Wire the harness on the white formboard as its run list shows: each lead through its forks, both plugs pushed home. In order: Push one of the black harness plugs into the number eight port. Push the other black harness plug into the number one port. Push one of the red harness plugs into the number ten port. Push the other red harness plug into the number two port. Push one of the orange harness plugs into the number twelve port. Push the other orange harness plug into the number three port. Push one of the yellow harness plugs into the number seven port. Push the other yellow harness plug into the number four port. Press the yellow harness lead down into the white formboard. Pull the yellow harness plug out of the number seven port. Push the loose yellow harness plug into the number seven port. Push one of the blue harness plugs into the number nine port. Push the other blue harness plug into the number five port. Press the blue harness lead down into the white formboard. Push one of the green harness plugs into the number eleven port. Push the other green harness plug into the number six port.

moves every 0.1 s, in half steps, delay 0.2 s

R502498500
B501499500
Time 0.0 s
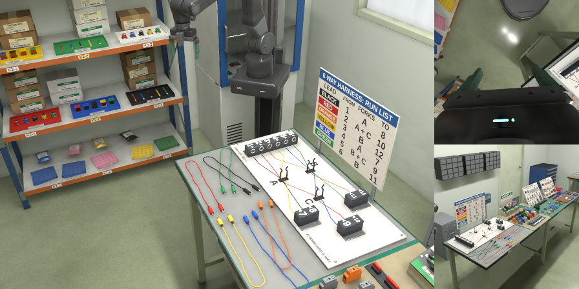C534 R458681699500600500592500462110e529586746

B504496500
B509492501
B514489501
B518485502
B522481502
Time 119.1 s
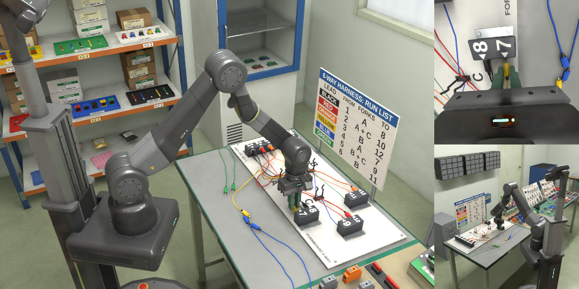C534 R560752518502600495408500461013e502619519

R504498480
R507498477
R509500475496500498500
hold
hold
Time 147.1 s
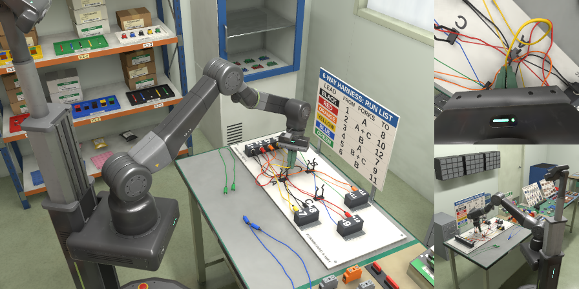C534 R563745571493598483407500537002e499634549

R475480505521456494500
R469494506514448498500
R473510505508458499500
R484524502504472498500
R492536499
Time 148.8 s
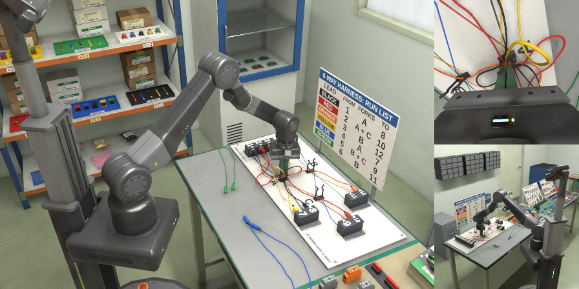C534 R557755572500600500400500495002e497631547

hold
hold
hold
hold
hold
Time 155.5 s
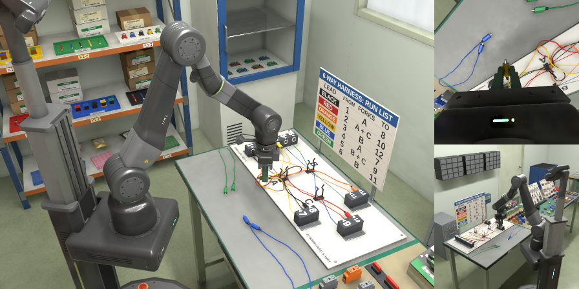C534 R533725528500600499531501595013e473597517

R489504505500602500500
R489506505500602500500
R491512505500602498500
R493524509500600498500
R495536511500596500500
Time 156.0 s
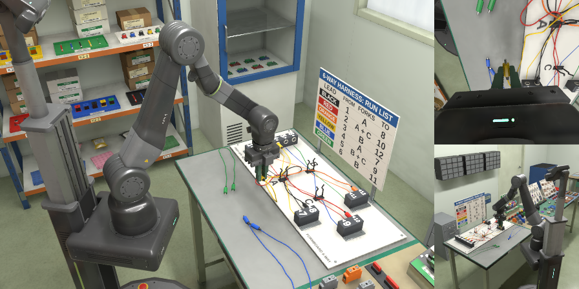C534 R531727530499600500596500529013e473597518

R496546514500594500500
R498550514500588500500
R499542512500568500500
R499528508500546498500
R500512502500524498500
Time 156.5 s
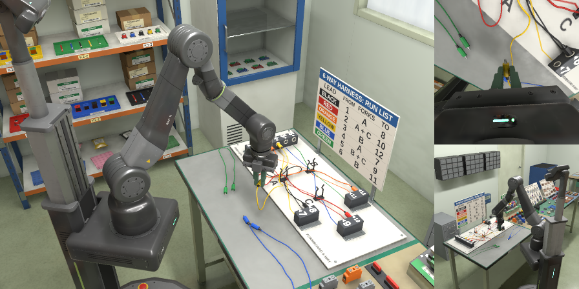C534 R530738534499600500585501447013e481603524

hold
R498498498
hold
R498498496
R506500485500502500500
R514504467500506500500
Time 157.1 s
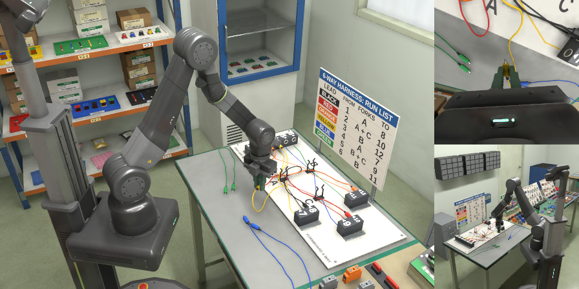C534 R530741534500600500576500435013e482604525

R524510449500508500500
R532516437500510500500
R529528441500512500500
R524538453500510498500
R517546464500508498500
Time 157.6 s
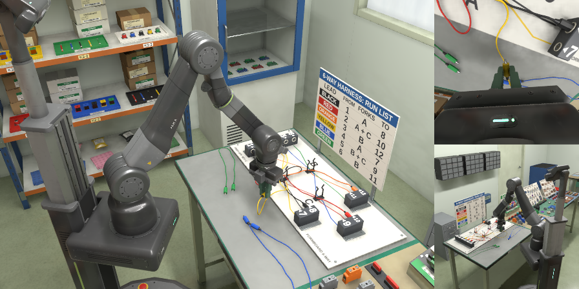C534 R536744523499600500571501430013e489607519

R511548473500506500500
R506544483500504500500
R501538492
R498528498
R498520500500500500519
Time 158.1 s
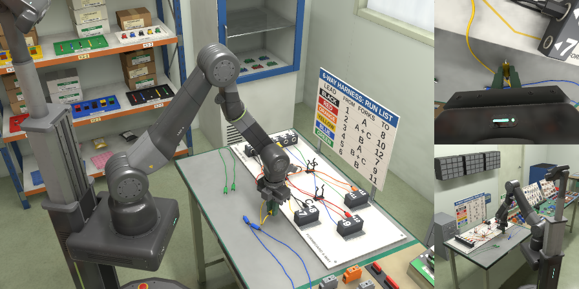C534 R540757516499600500567501426013e499616518

hold
hold
hold
hold
hold
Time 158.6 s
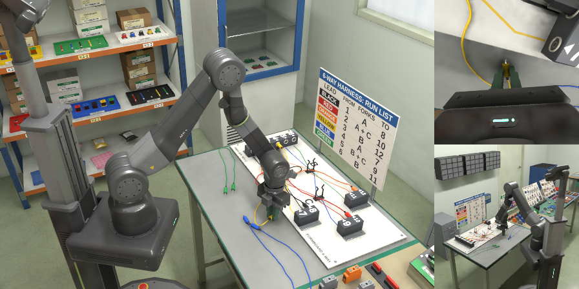C534 R540760516499600500567501426021e501618519

hold
hold
hold
R498488500
R498474498500498500500
R498458498500486500500
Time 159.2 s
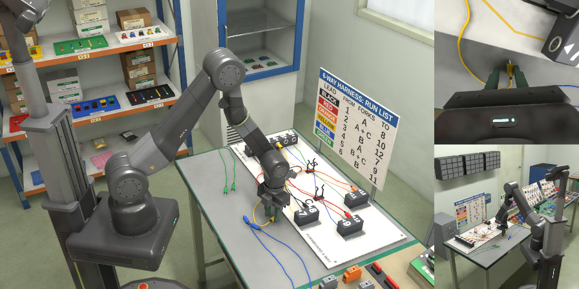C534 R540760516499600500567501426032e500617519

R498450496500468500500
R501456494500438498500
R503468494500412500500
R503482494500398500500
R500490496500394500500
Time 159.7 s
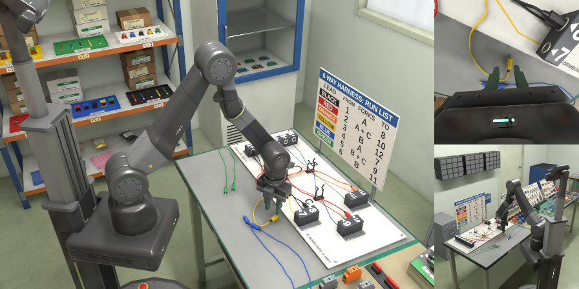C534 R540750515500600500588500452032e494610516

R498496498500392500500
R498498498500392500500
R500500498500392500500
R500500498500392500500
R498500498500392500500
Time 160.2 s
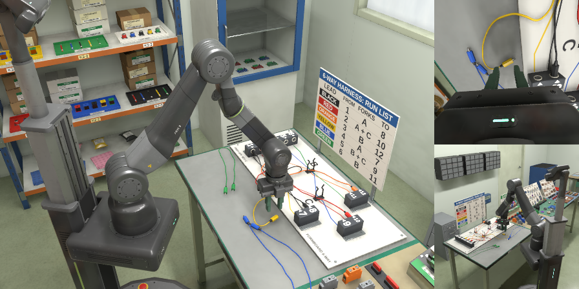C534 R541748514500600500588500548032e494610515

R498500498500392500500
R498500498500392500500
R500500498500392500500
R498500498500394500500
R498498498500400500500
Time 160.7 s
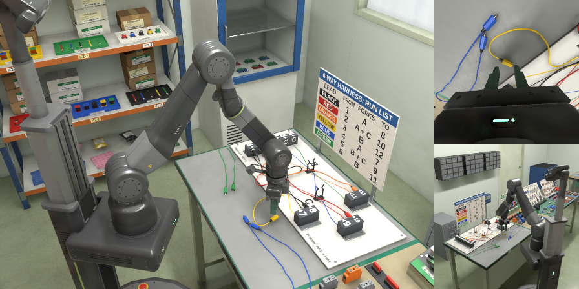C534 R541748514500600500507500600032e494610515

R498498498500420500500
R500498500500446500500
R498500500500472500500
hold
hold
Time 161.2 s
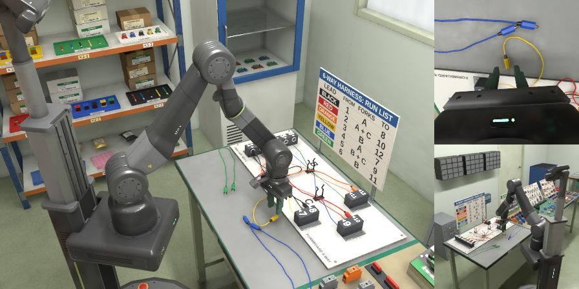C534 R542749514500600500439500579032e494610515

hold
R498510500500498500500
R496526500500494500500
R496540500500492500500
R496546500500494500500
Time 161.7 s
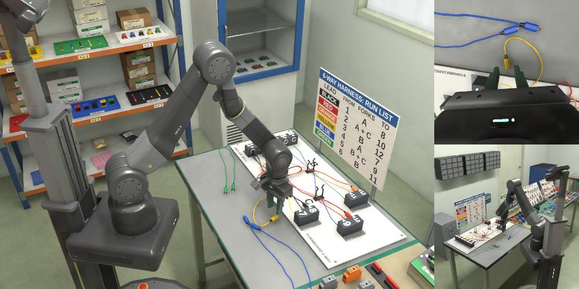C534 R542750514500600500437500578032e496612516

R496540500
R496528498
R498512498
hold
hold
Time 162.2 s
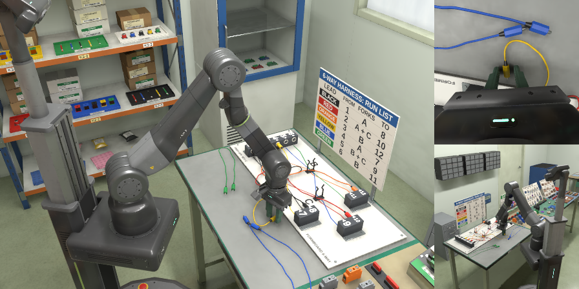C534 R541760514500600500434500575032e502618518

R498500500500500498468
hold
hold
hold
hold
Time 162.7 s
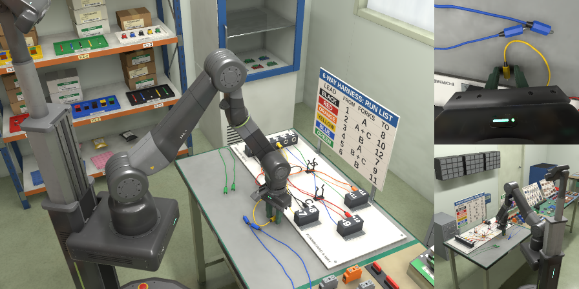C534 R541761514500600500434500575019e502618518

R498498498
hold
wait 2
R498484500500502500500
R498468500500508500500
R496440502500520500500
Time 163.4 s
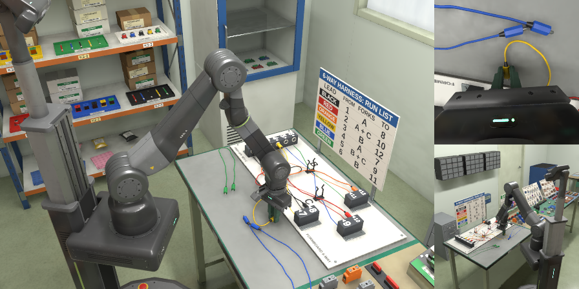C534 R541760514500600500435500576013e501617518

R496416503500530500500
R493392507500544500500
R490378513500556500500
R490370515500562500500
R492368517500566500500
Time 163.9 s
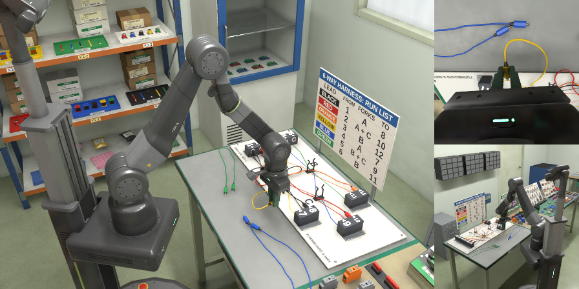C534 R540736516501600500463501593013e485603514

R493366521502568502500
R495368526502570502500
R500370530500570500500
R504370535500572500500
R506370537500572500500
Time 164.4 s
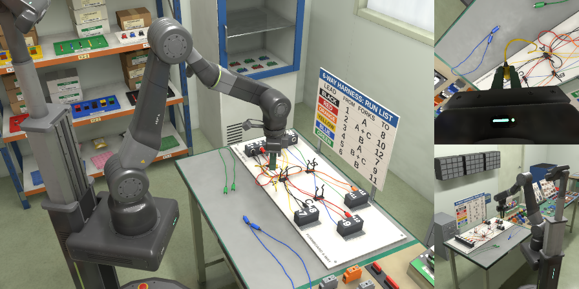C534 R539700522500600500526500597013e463590508

R510374535500570500500
R519386539500566500500
R531400542502560500500
R545422546502550500500
R555442547500542500500
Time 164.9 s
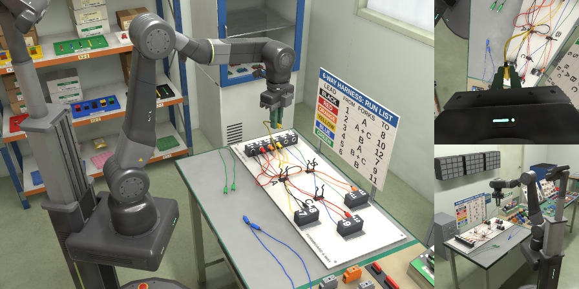C534 R543668533500600500578500563013e457588508

R557468543500532500500
R554486537500522500500
R539496527502512500500
R524498517502508500500
R509498505
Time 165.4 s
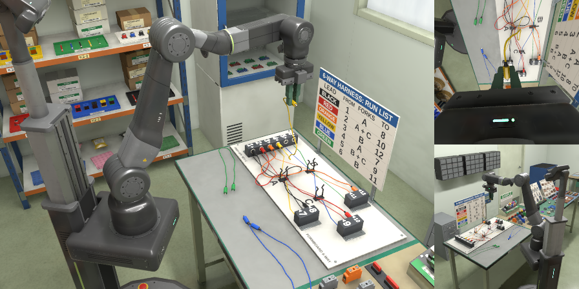C534 R557660544499600500592501540013e469594516

R502498500
hold
hold
hold
hold
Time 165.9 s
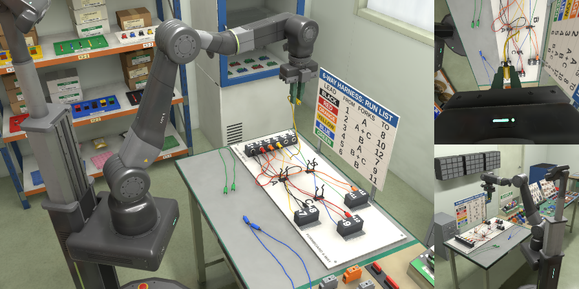C534 R559660545500600500592500538013e471595517

R494502487
R489506472
R484510450
R478516433
R475520422
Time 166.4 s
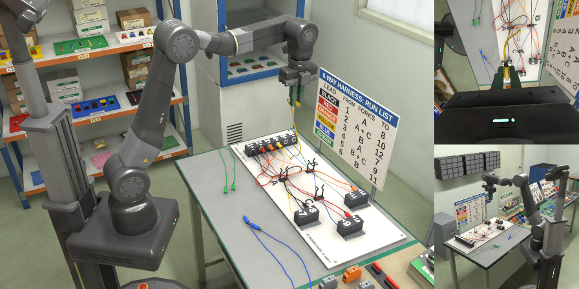C534 R557662539500600500592500538013e469594514

R475520420
R476520418
R474520418
R475520422
R476518429498500500500
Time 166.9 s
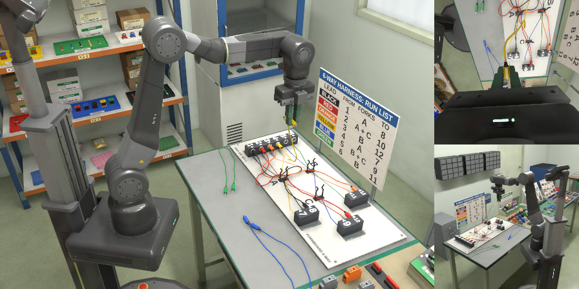C534 R551668518500600501592500538013e462589505

R482514445
R488508464
R494504483
hold
hold
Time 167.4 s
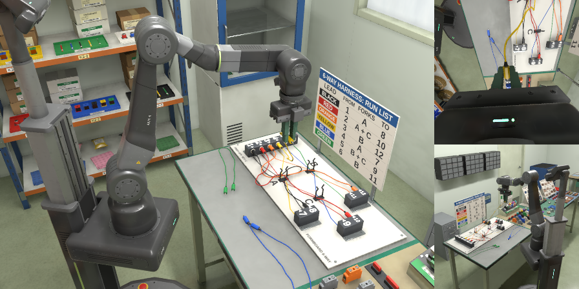C534 R548671506500600500592500538013e459588501

hold
hold
R491506495
R483516488
R474528479
R469540474
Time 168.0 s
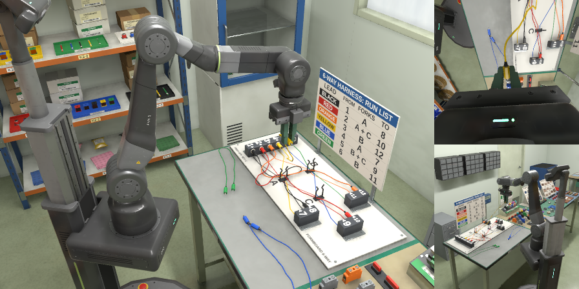C534 R546673505500600500592500538013e458588500

R473548471
R482550468
R488552466
R492554469
R493558471
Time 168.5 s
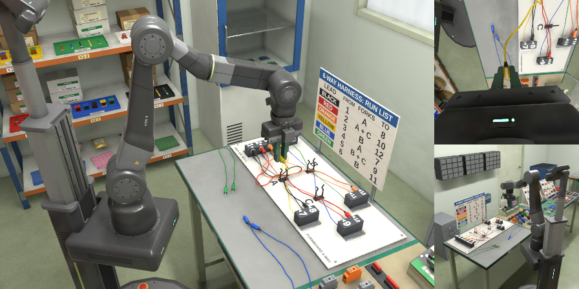C534 R541686497500600500592500538013e457587498

R493560471
R493560473
R491560475
R491562479
R490566485
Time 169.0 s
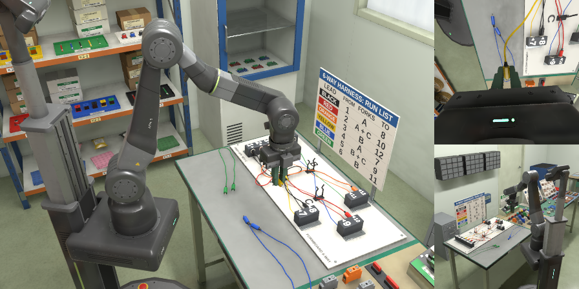C534 R539702489500600500592500538013e465590497

R491570493
R488568497
R490552499
R494534499
R496518500
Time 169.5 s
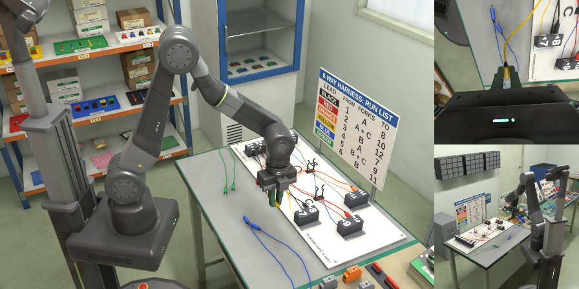C534 R537720487500600500592501538013e474594498

hold
hold
hold
R486508500
R471520503
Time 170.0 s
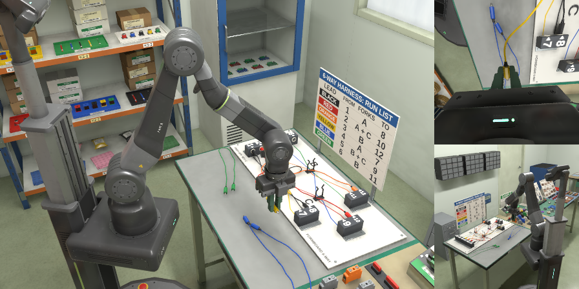C534 R537722487500600500592500538013e476595498

R451536506
R436548512
R423550523
R417544532502500498500
R416538542
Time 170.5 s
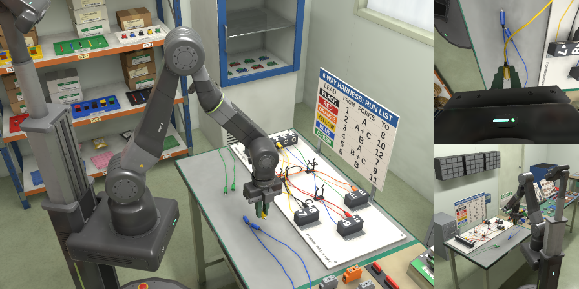C534 R524733490500600499592500538013e476595500

R425532549
R453530555
R487528555
R529524546
R562518536
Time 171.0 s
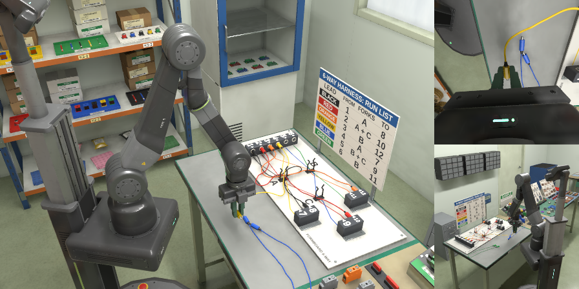C534 R509742503501600500592499538013e477597510

R581514528500500500500
R588512525
R586512523
R584512524
R581512526
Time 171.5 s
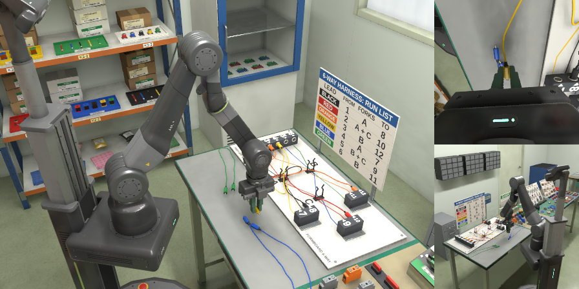C534 R530746512500600500592500538013e488605514

R577512528
R571512527
R566510524
R556508517
R547508512
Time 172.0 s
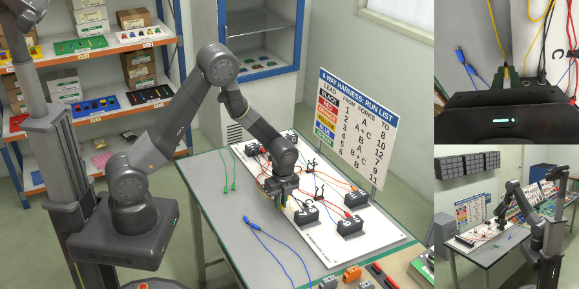C534 R551750519500600500592500538013e498615518

R530506504
R516504498
hold
hold
hold
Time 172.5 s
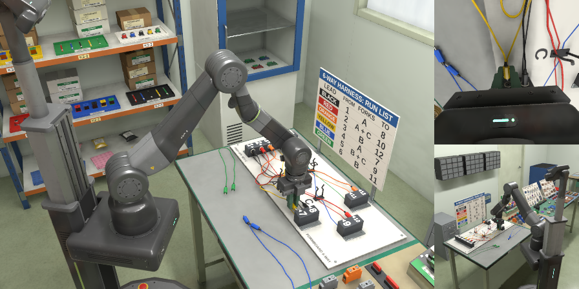C534 R558752520500600500592500538013e502619519

R501498494500498500500
R503498490
R504498484
R504498482
R506498481
R506498481
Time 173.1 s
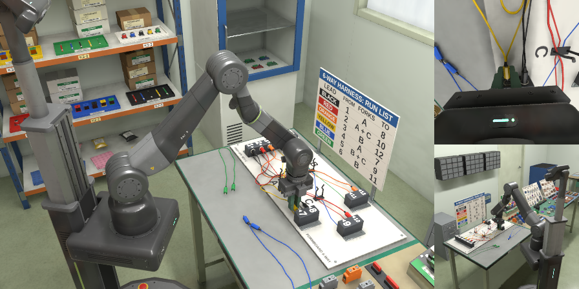C534 R559752518500600500592500539013e503619517

R506498481
R506498481
R506498483
hold
hold
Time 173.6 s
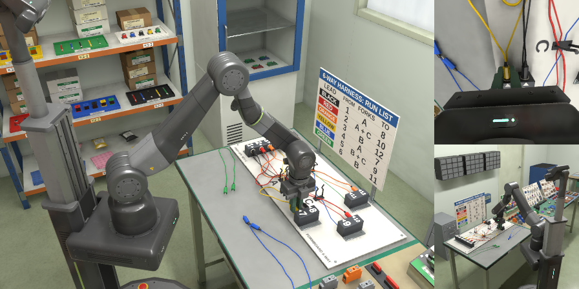C534 R561752515500600501592500539013e504620515

R500498496
R498498502
R496498503
hold
hold
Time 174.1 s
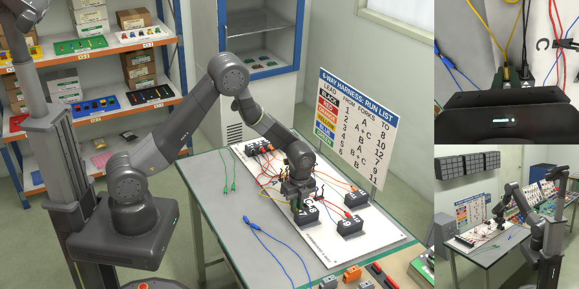C534 R561752515500600500592500539013e504620516

R498498500500500500513
hold
hold
hold
hold
R498498500
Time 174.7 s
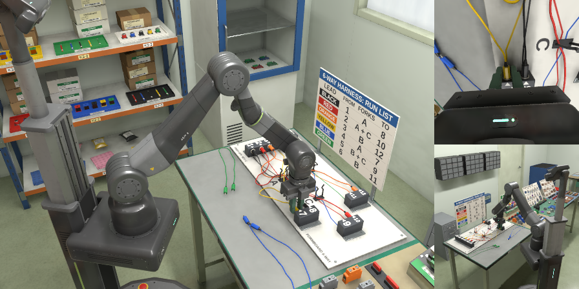C534 R560752516500600500592500539026e504620516

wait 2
R496482500
R496464502
R494440501500494500500
R492430501500484500500
R486442498500464500500
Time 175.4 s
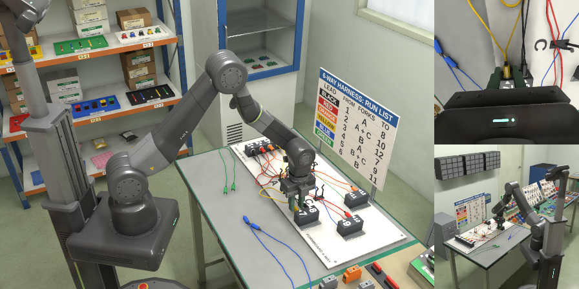C534 R560747516500600500592500540026e500615515

R482466496500442500500
R479486493500426500500
R475496491500416500500
R473500491500412502500
R473500491500412502503
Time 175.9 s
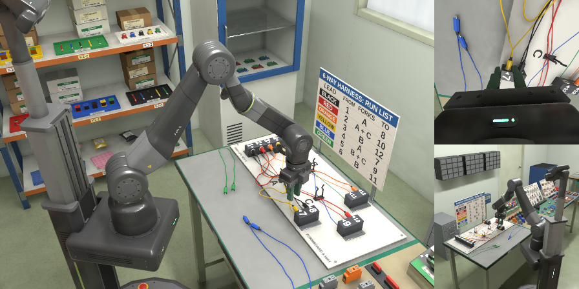C534 R556736516501600500563500578026e493609513

R475500491500412500500
R475500491500412500500
R473500491500412500500
R473502491500412500500
R473502491500412500500
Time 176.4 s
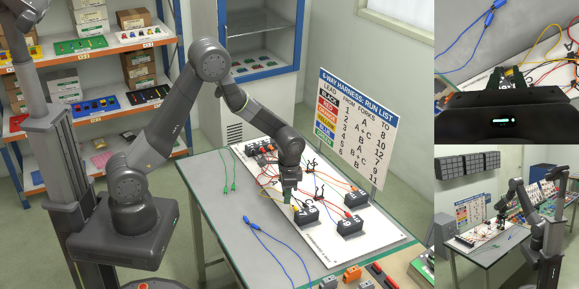C534 R550737513500600500485500599029e490606512

R475500491500412500500
R475500491500412500500
R475500491500412500500
R473500491500412502500
R473500491500412500503
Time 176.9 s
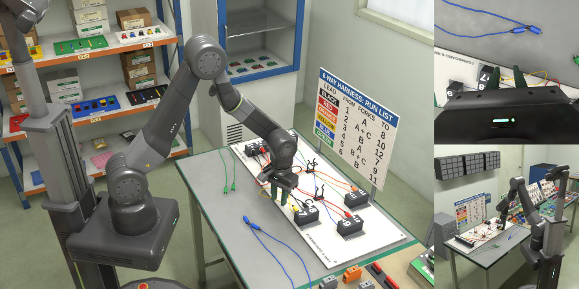C534 R543738511500600500418500557029e488604511

R473500491500414500500
R475500491500414500500
R475500491500412500500
R473502491500412500500
R471506490500418500500
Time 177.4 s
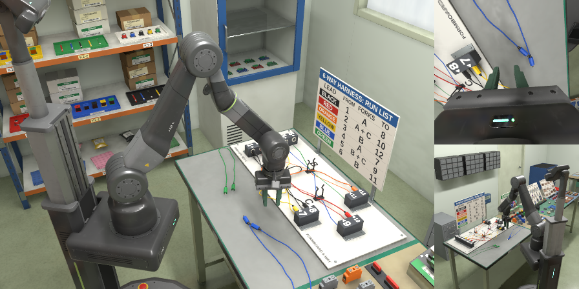C534 R537738509500600500402500479032e485602510

R469514490500428500500
R463528489500448500500
R459542487500468500500
R465540490
R475530493
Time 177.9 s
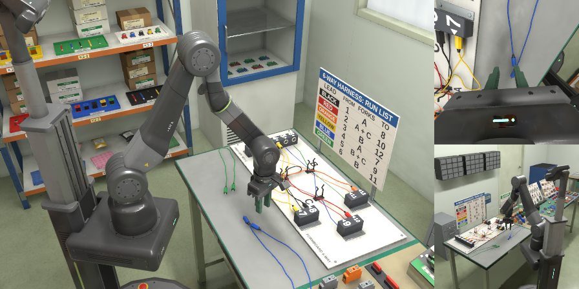C534 R528743506500600500434499425032e486603511

R486514496
R494504497500500500500
hold
hold
R498504498500500500497
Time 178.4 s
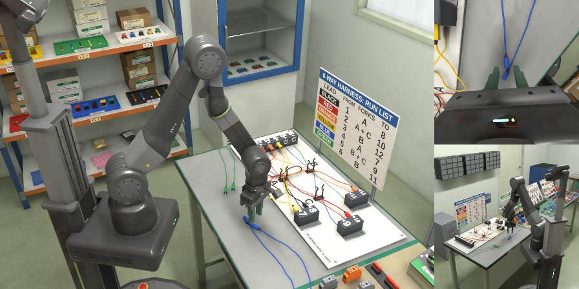C534 R524749505500600500436499423032e488605511

R500510498
R502516498
R502518496500502498489
R500522496
R500524496500502500500
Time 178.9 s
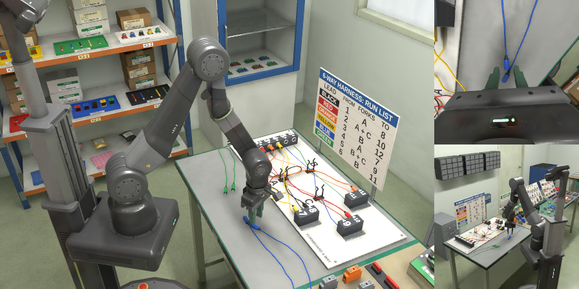C534 R525752505500600500436500423021e491607512

R500526498
R500528498
R498522498
R498516498
R498508500
